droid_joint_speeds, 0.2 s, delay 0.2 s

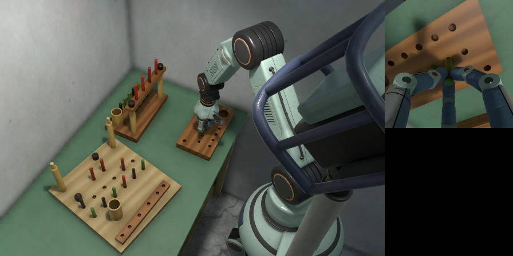R joints 34 35 115 7 26 -71, 360 -255 93, 0 0 -100, 86 51 0, 6, tips 0 -11 146, 10 5 146, -10 6 146. Torso joints 308. Camera 98 601 1207, 21 -58 -78, -90 -42 7

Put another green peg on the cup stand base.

[0.02, 0.05, 0.00, 0.12, -0.05, -0.13, 1.00, 0.000, 0.000, 0.000, 0.000, 0.000, 0.000, 0.000, 0.000, 0.000, 0.000]
